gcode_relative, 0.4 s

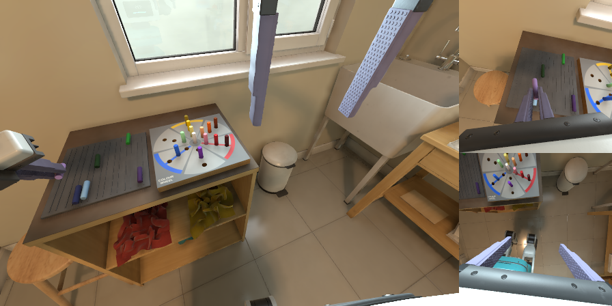R 342 -147 324, 0 0 -100, 0 -100 0, 128. L 476 382 120, 57 11 -82, 46 -86 21, 13. Base. Camera 150 -12 450, 70 -10 -71, -15 -99 0

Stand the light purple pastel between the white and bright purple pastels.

T2 G91 G1 X42.3 Y-109.4 Z28.3 A-23.5 B15.7 C19.8 S9.6
